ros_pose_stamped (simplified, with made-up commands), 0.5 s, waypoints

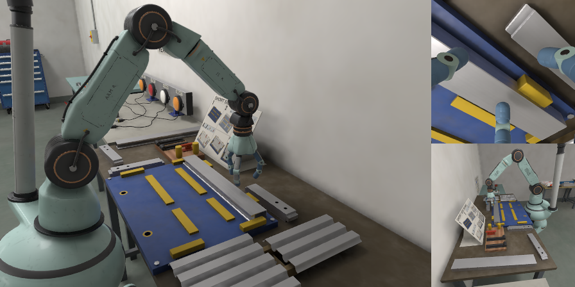R 438 -141 856, 0 0 -100, -6 -100 0, 76, tips 0 -46 146, 40 23 146, -40 23 146. Base. Camera -275 -774 1347, 64 68 -37, 72 -69 -1
pose: {position: {x: 0.4379, y: -0.1406, z: 0.8564}, orientation: {x: -1.000, y: 0.030, z: 0.000, w: 0.001}}
gripper: {position: 0.0760}
thumb: {thumb_x: 0.0000, thumb_y: -0.0460, thumb_z: 0.1463}
index: {index_x: 0.0399, index_y: 0.0230, index_z: 0.1464}
middle: {middle_x: -0.0400, middle_y: 0.0226, middle_z: 0.1462}
base: {forward: 0.0000, left: 0.0000, turn_left: 0.000}

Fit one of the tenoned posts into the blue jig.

pose: {position: {x: 0.4448, y: -0.1769, z: 0.8539}, orientation: {x: -0.938, y: 0.346, z: 0.001, w: 0.000}}
gripper: {position: 0.0767}
thumb: {thumb_x: 0.0000, thumb_y: -0.0464, thumb_z: 0.1464}
index: {index_x: 0.0403, index_y: 0.0232, index_z: 0.1468}
middle: {middle_x: -0.0401, middle_y: 0.0231, middle_z: 0.1464}
base: {forward: -0.0001, left: 0.0000, turn_left: 0.000}
